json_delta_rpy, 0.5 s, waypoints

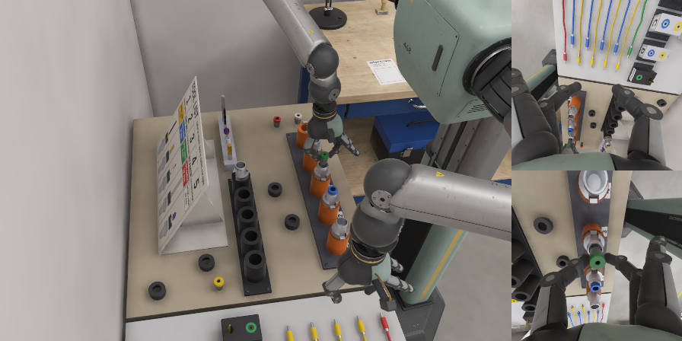R 299 -59 1025, -11 2 -99, -99 1 11, 19, tips 0 -19 145, 23 84 143, 0 18 146, -23 87 141. L 416 398 1134, -1 -1 -100, 100 0 -1, 46, tips 0 33 145, 23 -102 129, 0 -31 146, -23 -102 129. Base. Camera 707 760 1951, -17 -65 -74, -97 24 1

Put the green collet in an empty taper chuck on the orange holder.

{"right": {"position": {"x": -0.8, "y": 0.6, "z": -26.6}, "rotation": {"roll": 0.1, "pitch": 0.1, "yaw": 0.0}, "grip": 0.03, "thumb": {"thumb_x": 0.0, "thumb_y": 12.5, "thumb_z": -4.7}, "index": {"index_x": 0.0, "index_y": 4.8, "index_z": -3.7}, "middle": {"middle_x": 0.0, "middle_y": -18.9, "middle_z": -7.6}, "ring": {"ring_x": 0.0, "ring_y": 2.3, "ring_z": -1.6}}, "left": {"position": {"x": 0.0, "y": 0.4, "z": -0.2}, "thumb": {"thumb_x": 0.0, "thumb_y": -0.4, "thumb_z": -0.1}, "index": {"index_x": 0.0, "index_y": 0.3, "index_z": 0.2}, "middle": {"middle_x": 0.0, "middle_y": -0.4, "middle_z": -0.1}, "ring": {"ring_x": 0.0, "ring_y": -0.1, "ring_z": -0.1}}, "base": {"forward": 0.0, "left": -0.2, "turn_left": 0.0}}
